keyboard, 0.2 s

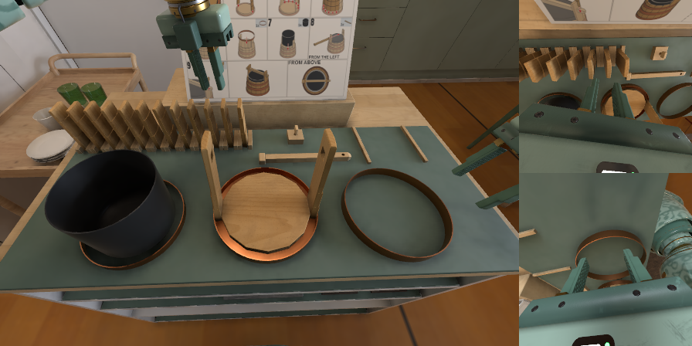R 377 311 219, -37 93 -1, 3 0 -100, 60. L -95 226 413, 11 99 -2, 97 -12 -20, 24. Base. Camera 413, 0 78 62, 100 0 0

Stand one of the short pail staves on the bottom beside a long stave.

R> d5 r1 l1 L> d8 f19 w13 k1 q9 j3
